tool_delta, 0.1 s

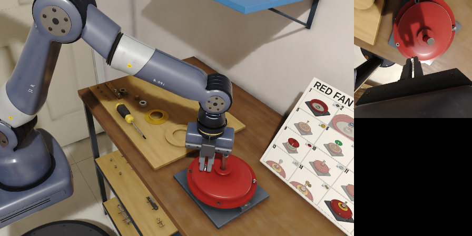R 94 592 556, 0 100 1, 99 1 -17, 8. Base. Camera 715, 2 62 79, 100 -3 0

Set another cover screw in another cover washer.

R462537514500500503492 B500500500
